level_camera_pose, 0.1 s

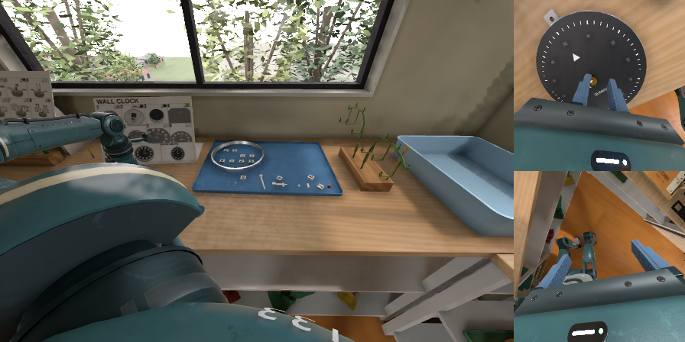R 447 86 -81, 0 100 0, 71 0 -71, 110. L -404 402 449, 0 100 1, 66 1 -75, 30. Base. Head 45 38. Camera 489, 0 62 79, 100 0 0
R612521230500600500571500429110 L399600362500600501566501425030 B500500500 E500500

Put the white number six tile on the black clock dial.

L413598366500600501573501431031
